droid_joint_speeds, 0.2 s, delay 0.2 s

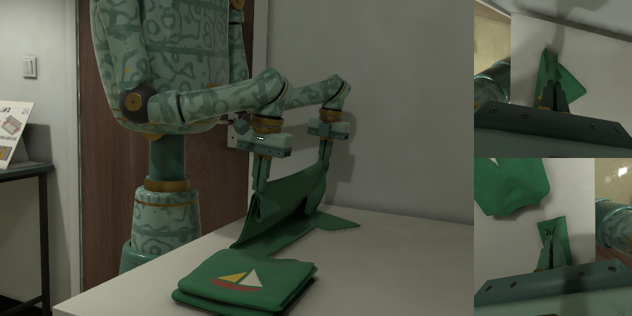R joints 10 2 -21 96 135 139 59, 352 -142 938, -10 0 -100, -100 0 10, 4. L joints 7 3 4 98 57 -141 141, 351 284 937, -10 0 -99, 99 1 -10, 4. Torso joints 530. Base. Camera 839 -1151 1165, -47 87 -15, 88 48 3

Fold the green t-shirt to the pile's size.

[0.16, -0.10, 0.09, -0.38, 0.04, -0.15, -0.01, 0.95, 0.17, 0.06, -0.08, -0.36, -0.08, 0.22, -0.09, 1.00, 0.000, 0.000, 0.000, 0.00]
